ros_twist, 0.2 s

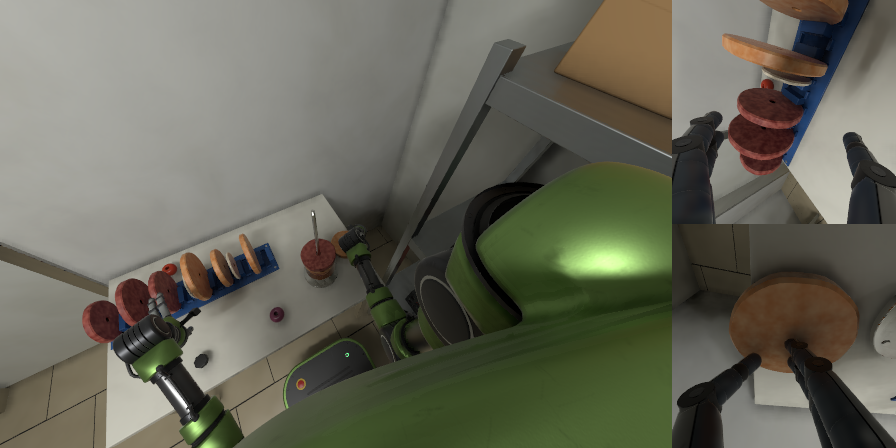R 524 -327 41, 42 6 -90, -26 96 -6, 26, tips 0 -34 145, 12 9 156, -12 11 155. L 478 335 182, 74 22 -64, -61 -18 -77, 126, tips 0 75 145, 12 -74 147, -12 -74 147. Base. Head -29 56. Camera 95 -34 922, 49 -27 -83, -48 -88 0

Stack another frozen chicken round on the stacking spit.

right_twist: {linear: {x: -0.134, y: 0.000, z: 0.000}, angular: {x: 0.03, y: 0.04, z: -0.17}}
right_gripper: {position: 0.027}
right_thumb: {thumb_x: 0.000, thumb_y: 0.000, thumb_z: 0.000}
right_index: {index_x: 0.000, index_y: 0.000, index_z: 0.000}
right_middle: {middle_x: 0.000, middle_y: 0.000, middle_z: 0.000}
left_twist: {linear: {x: 0.000, y: 0.000, z: 0.000}, angular: {x: 0.00, y: 0.00, z: 0.00}}
left_gripper: {position: 0.126}
left_thumb: {thumb_x: 0.000, thumb_y: 0.000, thumb_z: 0.000}
left_index: {index_x: 0.000, index_y: 0.000, index_z: 0.000}
left_middle: {middle_x: 0.000, middle_y: 0.000, middle_z: 0.000}
cmd_vel: {linear: {x: 0.000, y: 0.000}, angular: {z: 0.00}}
head: {pan: 0.00, tilt: 0.00}
